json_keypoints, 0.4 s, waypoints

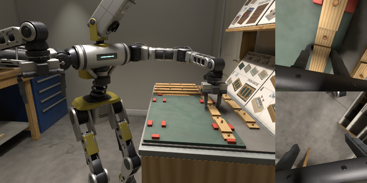R 309 -348 1046, 0 0 -100, 0 100 0, 110. L 513 350 891, 0 0 -100, 71 70 0, 47. Base. Camera 979 -452 1234, -77 57 -29, 60 80 -2
{"right": {"points": [308.7, -348.0, 1165.6, 308.6, -413.2, 1045.6, 308.7, -283.2, 1045.5]}, "left": {"points": [513.2, 349.5, 1011.4, 537.1, 373.4, 891.4, 489.2, 326.0, 891.4]}, "base": [0.0, 0.0, 0.000]}

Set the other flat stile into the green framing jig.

{"right": {"points": [309.4, -347.3, 1165.8, 309.3, -412.5, 1045.9, 309.4, -282.5, 1045.7]}, "left": {"points": [514.0, 356.2, 1037.5, 538.0, 379.9, 917.5, 490.3, 332.4, 917.5]}, "base": [-0.2, 0.0, 0.000]}
